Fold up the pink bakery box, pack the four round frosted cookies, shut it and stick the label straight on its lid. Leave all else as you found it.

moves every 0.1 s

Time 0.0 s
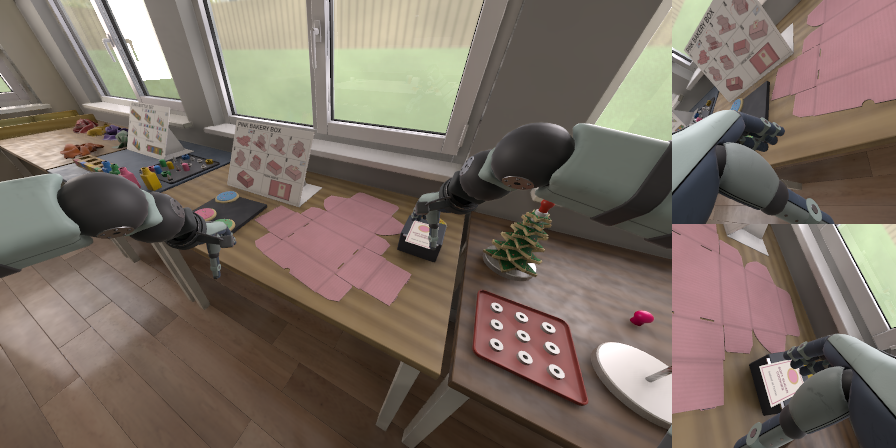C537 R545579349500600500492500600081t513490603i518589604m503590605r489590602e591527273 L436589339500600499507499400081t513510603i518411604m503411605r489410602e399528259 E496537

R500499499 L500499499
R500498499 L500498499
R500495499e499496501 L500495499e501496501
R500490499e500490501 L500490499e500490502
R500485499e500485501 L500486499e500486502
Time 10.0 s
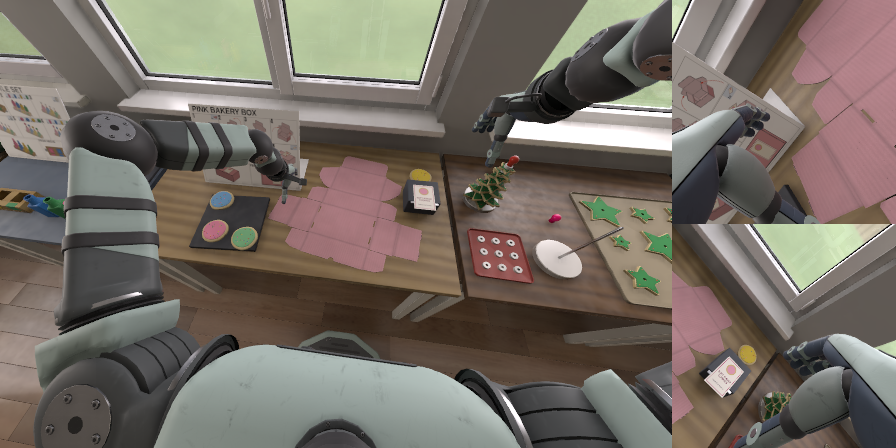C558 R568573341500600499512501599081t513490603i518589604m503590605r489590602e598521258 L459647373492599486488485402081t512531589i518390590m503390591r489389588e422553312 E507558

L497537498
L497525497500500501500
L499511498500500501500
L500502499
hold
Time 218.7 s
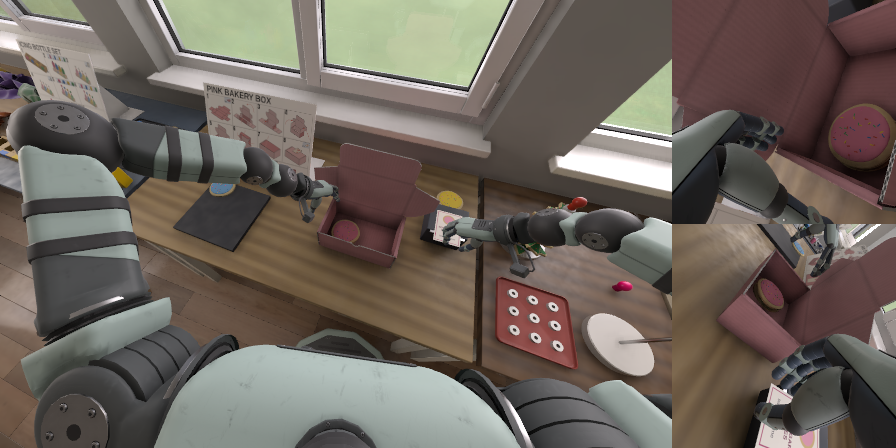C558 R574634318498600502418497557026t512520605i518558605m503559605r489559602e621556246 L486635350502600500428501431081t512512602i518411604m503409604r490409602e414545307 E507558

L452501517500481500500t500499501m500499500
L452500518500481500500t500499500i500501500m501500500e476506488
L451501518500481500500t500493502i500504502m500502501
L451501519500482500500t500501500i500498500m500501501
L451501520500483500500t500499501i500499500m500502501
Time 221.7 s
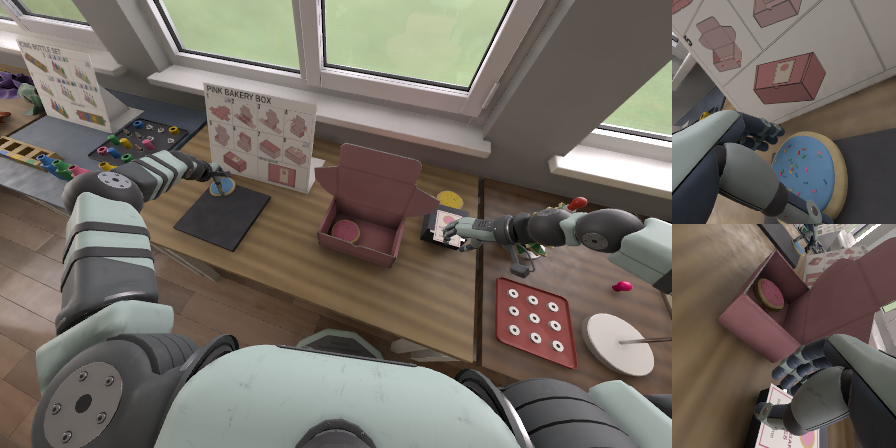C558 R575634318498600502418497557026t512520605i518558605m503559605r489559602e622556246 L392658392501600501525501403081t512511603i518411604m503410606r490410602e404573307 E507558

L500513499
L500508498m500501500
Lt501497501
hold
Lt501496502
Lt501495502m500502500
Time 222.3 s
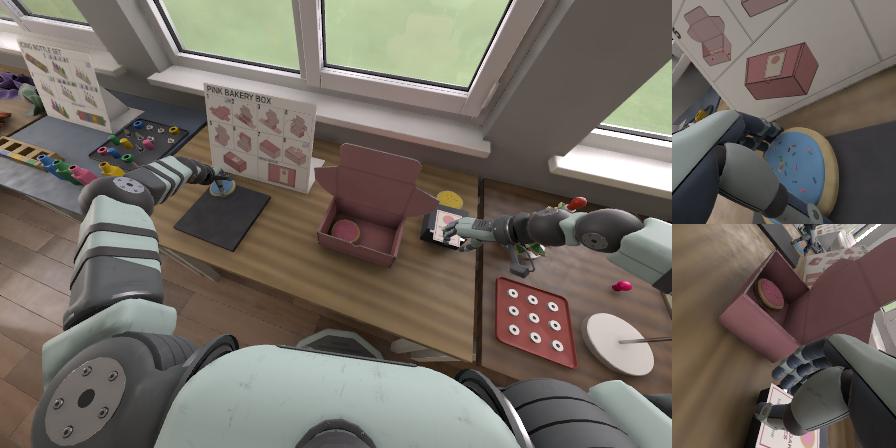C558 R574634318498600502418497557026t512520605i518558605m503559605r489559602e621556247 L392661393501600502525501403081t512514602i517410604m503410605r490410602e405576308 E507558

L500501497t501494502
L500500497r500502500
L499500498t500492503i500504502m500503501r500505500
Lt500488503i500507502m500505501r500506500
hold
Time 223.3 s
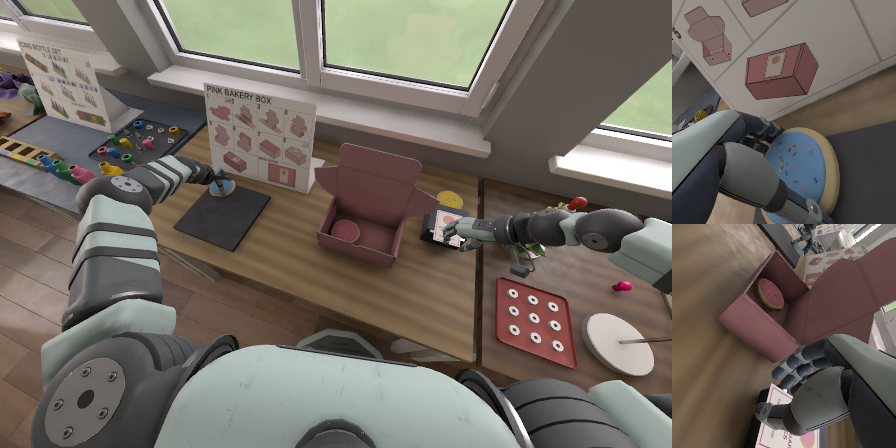C558 R574634318498600502418497557026t512520605i518558605m503559605r489559602e622556246 L392661392501600501525501403081t513512603i518412604m503410605r490414602e405575307 E507558

L500498498
L499497498
L499495499
L500493499t498488503r500503501
L501492499
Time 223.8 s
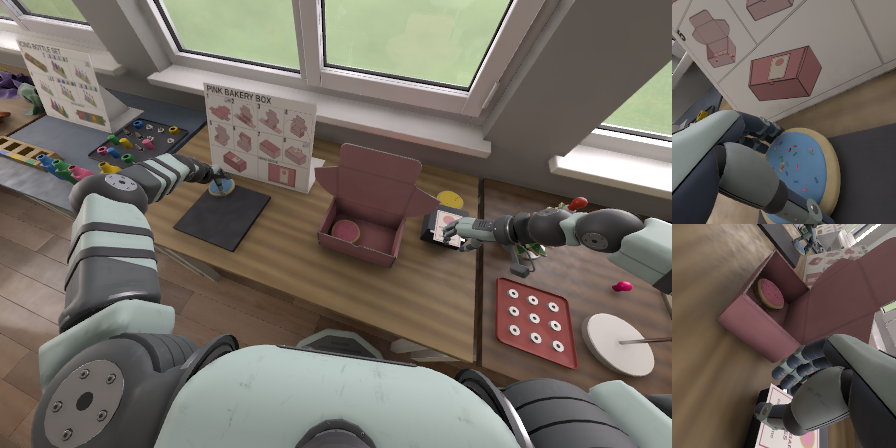C558 R575634318498600502418497557026t512520605i518558605m503559605r489559602e622556246 L392659392501600501525501403081t513512603i518412604m503410605r489413602e405573307 E507558

L500494499
L500496499
hold
hold
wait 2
L501498498
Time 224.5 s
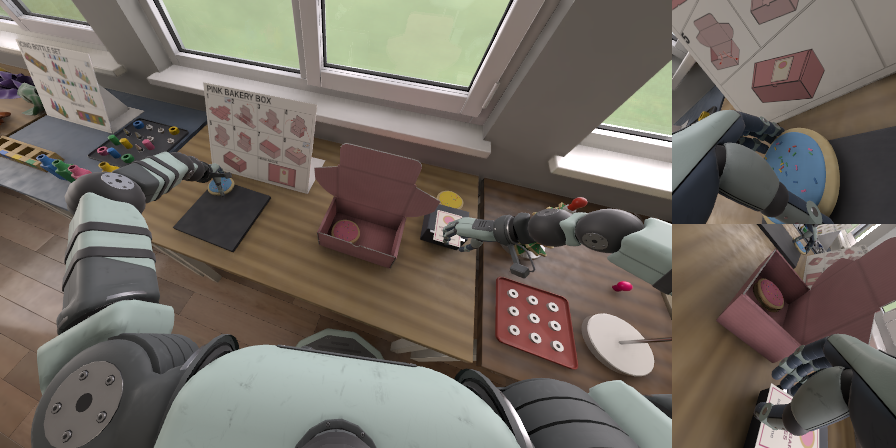C558 R575634318498600502418497557026t512520605i518558605m503559605r489559602e622556246 L392658392501600501525501403081t512512603i518412604m503410605r489413602e404572307 E507558

hold
hold
hold
L505499496500502500500
L510499493500505500500
L515498489500507500500
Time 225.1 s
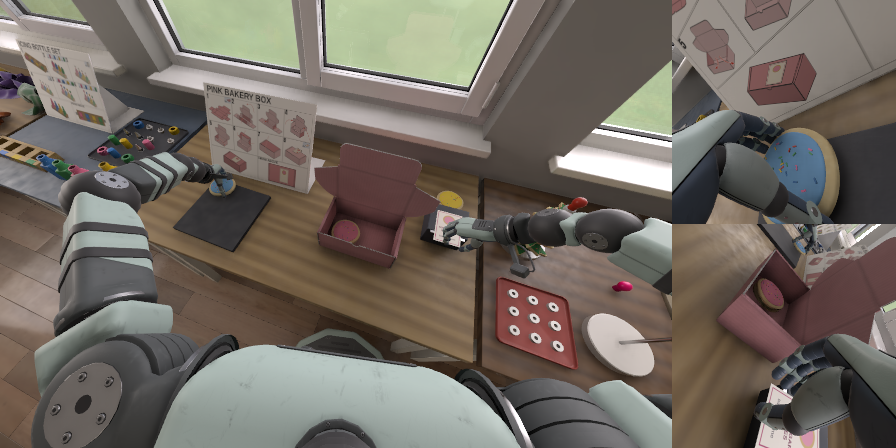C558 R575634318498600502418497557026t512520605i518558605m503559605r489559602e622556246 L394658391501600501522501402081t512512603i518412604m503410605r489413602e403571306 E507558

L520498486500509499500
L526499484500513499500e490493492
L530499482500515500500e489493490
L531498480500516500500
L532498480500516500500
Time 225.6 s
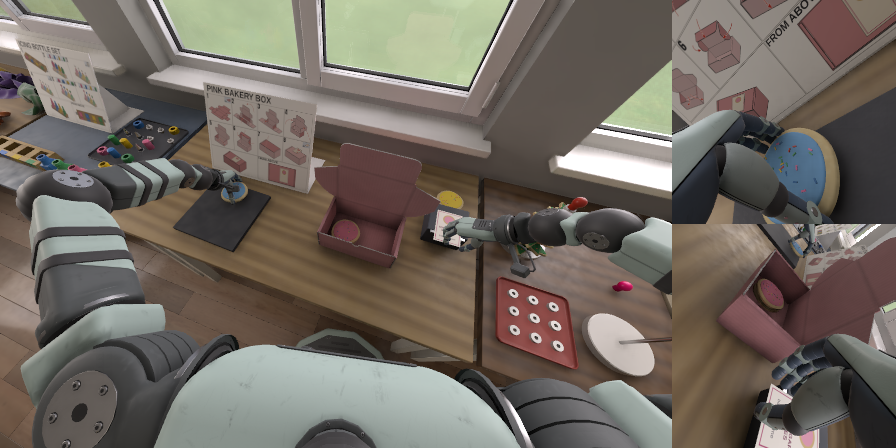C558 R575634318498600502418497557026t512520605i518558605m503559605r489559602e622556246 L408658382502600501498501400081t512512603i518412604m503410605r489413602e397566301 E507558

L531499480500515500500
L532498481500515500500
L531499480500516500500
L531499480500516500500t499489503m500505501r501503501
L531498480500516500500
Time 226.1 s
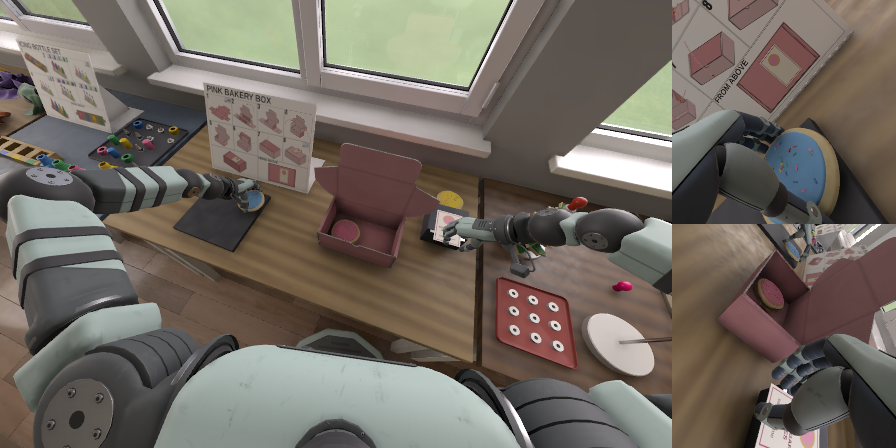C558 R575634318498600502418497557026t512520605i518558605m503559605r489559602e622556246 L425658372502600501469501405081t512512603i518412604m503410605r489413602e395562299 E507558

L532499480500516500500
L532499481500515500500
L531499480500515500500
L531499481500516500500t500490503i499504501m500504500r501502500e505499504
L532500482500516500500e507501506
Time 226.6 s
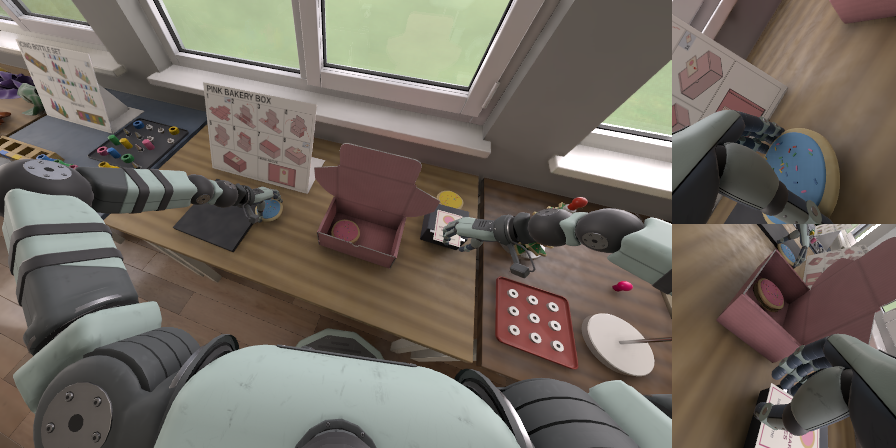C558 R575634318498600502418497557026t512520605i518558605m503559605r489559602e622556246 L443657362502600500442501418081t512512602i517412605m503411605r490414602e397560300 E507558

L532500482499516500500t500491503i499503501
L532501483500515500500t500492503m500503501
L533501484500515499500t500493502i500502501m500502501
L533502484500515499500t500490503i500504502m500504501
L528501486500514500500t499489503r500503501
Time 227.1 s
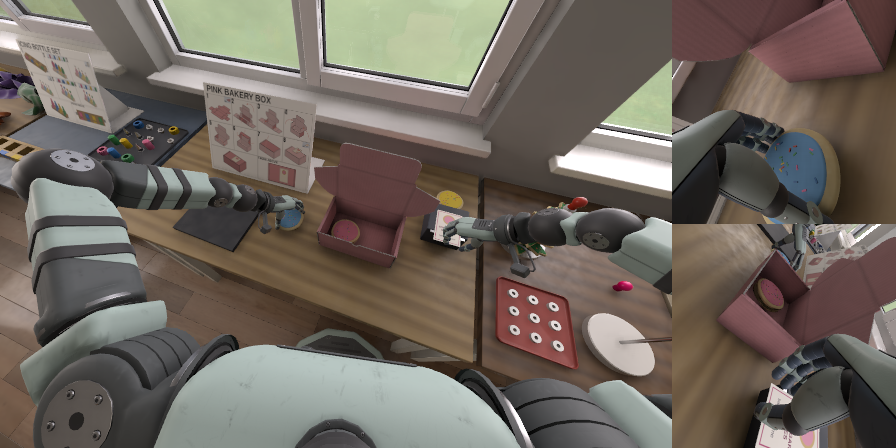C558 R574633318498600502418497557026t512520605i518558605m503559605r489559602e621556246 L459658354502600499423501436081t513512603i517411604m503410605r490413602e403559305 E507558

L523501488500511500500
L517501491500508500500
L512500493500506500500r500502501
L506499496
hold
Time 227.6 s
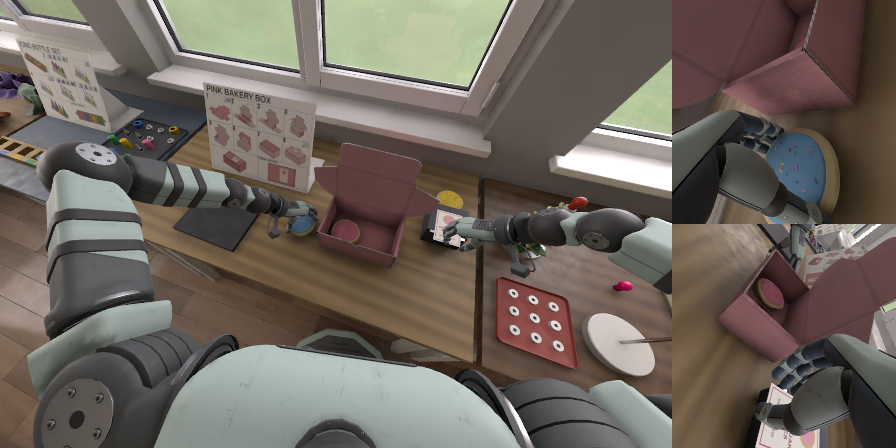C558 R574634318498600502418497557026t512520605i518558605m503559605r489559602e621556246 L469659349502600499413501450081t512512603i517412604m503410606r490413603e408559308 E507558

hold
Lr501501500
hold
hold
L499500500
L498500500
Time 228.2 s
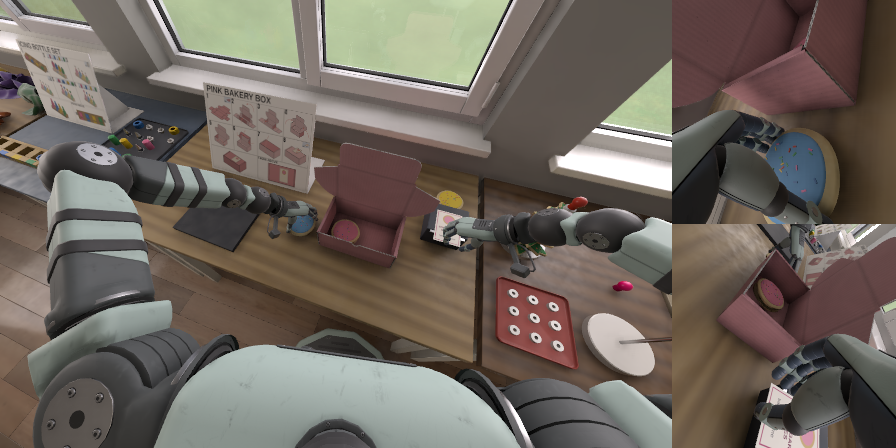C558 R574633318498600502418497557026t512520605i518558605m503559605r489559602e621556246 L469659349502600499413501450081t512512603i517412604m503410605r490413602e408559308 E507558

hold
hold
hold
L500492499
L500485499
L499478499
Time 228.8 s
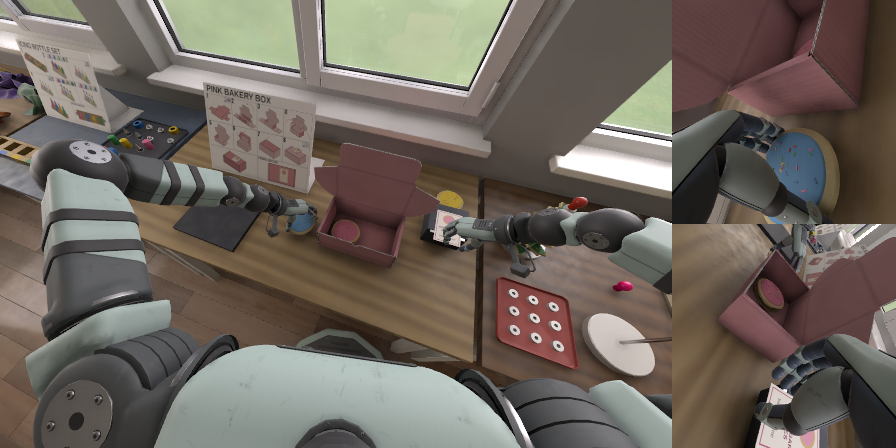C558 R574634318498600502418497557026t512520605i518558605m503559605r489559602e621556246 L469656349502600499413501450081t512512603i517412604m503410605r490413602e407557307 E507558

L500472498e493486492
L505464498
L512462496
L524470492500501500500
L535482489
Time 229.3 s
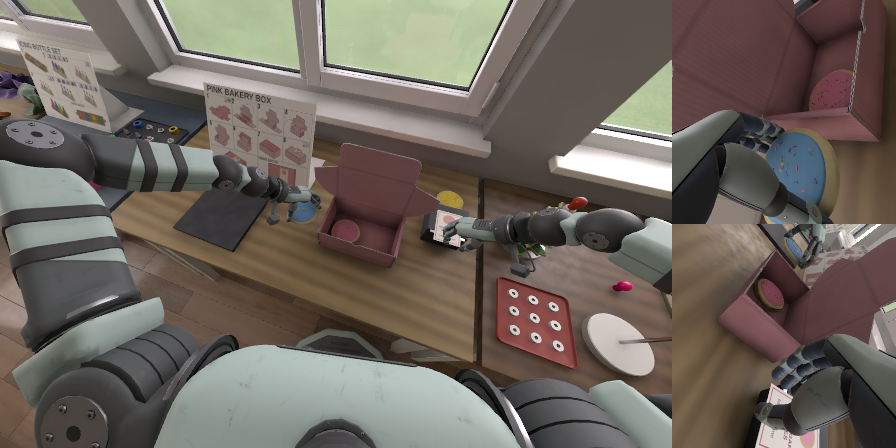C558 R575633318498600502418497557026t512520605i518558605m503559605r489559602e622556246 L475640348502600499413501450081t512512603i517412604m503410605r490413602e407547304 E507558

L541491489500501500500
L542497488
L542500488500501500500
L542499488501501500500
L542499487e533502511
